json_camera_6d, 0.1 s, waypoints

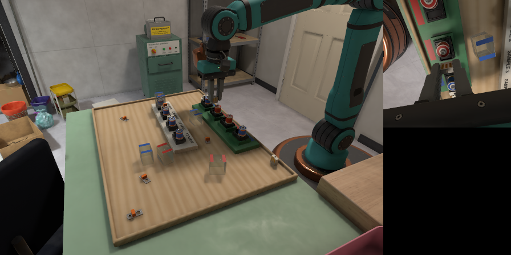R 76 -100 775, 0 84 54, -92 21 -33, 19. Camera 1263, 0 -84 -54
{"arm": {"position": [0.076, -0.100, 0.775], "rotation": [0.391, 0.498, -0.774, -0.921, 0.214, -0.327], "gripper": 0.019}}

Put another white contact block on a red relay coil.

{"arm": {"position": [0.078, -0.090, 0.778], "rotation": [0.388, 0.495, -0.777, -0.922, 0.212, -0.325], "gripper": 0.013}}
